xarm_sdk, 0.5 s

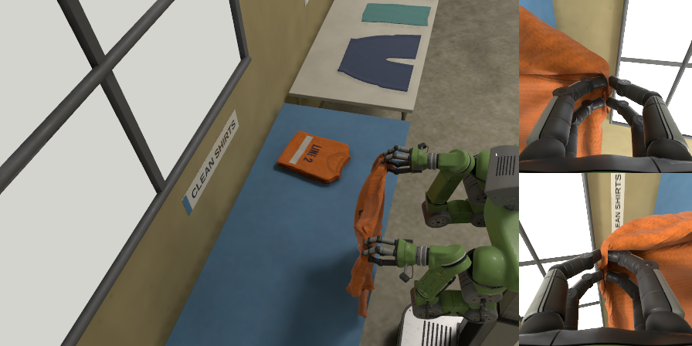R 429 -169 1455, 98 0 -19, -18 4 -98, 0, tips 18 -10 144, 18 6 142, -18 7 143, -18 -9 144. L 429 221 1457, 98 0 -18, 18 4 98, 0, tips 19 9 144, 18 -5 142, -18 -8 143, -18 8 144. Base. Camera 373 949 2710, 30 -58 -76, -94 -31 -13
right.set_servo_cartesian([429.1, -168.7, 1454.7, -100.7, 2.1, -90.5])
right.set_gripper_position(0)
right.move_thumb(18.3, -9.8, 143.6)
right.move_index(18.4, 5.5, 142.0)
right.move_middle(-18.4, 6.8, 142.5)
right.move_ring(-18.4, -9.1, 144.0)
left.set_servo_cartesian([428.8, 221.4, 1456.8, 100.6, 1.9, 90.5])
left.set_gripper_position(0)
left.move_thumb(18.7, 9.4, 143.8)
left.move_index(18.4, -5.2, 142.1)
left.move_middle(-18.4, -8.0, 143.3)
left.move_ring(-18.4, 8.2, 144.4)
base.move(0.0, 0.0, 0.0)

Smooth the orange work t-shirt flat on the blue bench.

right.set_servo_cartesian([441.5, -180.4, 1418.4, -106.2, 1.9, -90.2])
right.move_thumb(18.3, 16.8, 127.3)
right.move_index(18.4, -29.5, 115.9)
right.move_middle(-18.4, -29.2, 116.6)
right.move_ring(-18.4, 30.1, 114.9)
left.set_servo_cartesian([439.9, 208.4, 1440.7, 105.8, 1.6, 90.7])
left.move_thumb(18.5, -17.6, 127.3)
left.move_index(18.4, 30.5, 116.0)
left.move_middle(-18.4, 30.1, 115.2)
left.move_ring(-18.4, -31.5, 114.8)
base.move(-0.1, 0.1, 0.0)
